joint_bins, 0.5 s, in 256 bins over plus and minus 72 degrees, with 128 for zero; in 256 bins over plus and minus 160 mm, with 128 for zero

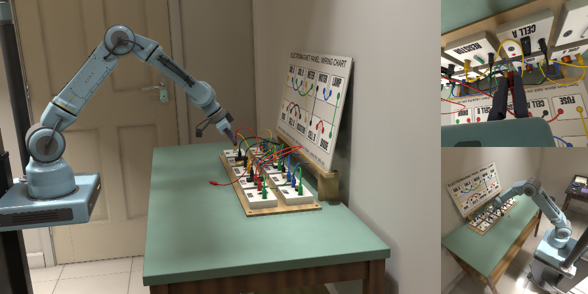R joints -18 37 -15 98 7 17 -3, 685 70 925, 52 -2 -85, 6 100 1, 11. Torso joints 473. Base. Camera 468 -1476 1304, 11 96 -25, 99 -12 -6

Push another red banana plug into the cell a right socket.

127 136 128 128 133 115 134 0 128 128 128 128
